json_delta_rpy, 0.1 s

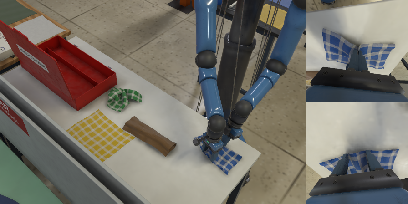R 548 -14 23, 0 0 -100, -64 -77 0, 55. L 470 40 34, 23 -19 -96, 64 76 0, 3. Base. Camera 1490 -24 1305, -66 -20 -72, -31 95 3

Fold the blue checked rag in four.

{"right": {"position": {"x": -0.2, "y": 0.2, "z": -1.9}}, "left": {"grip": 0.00}}
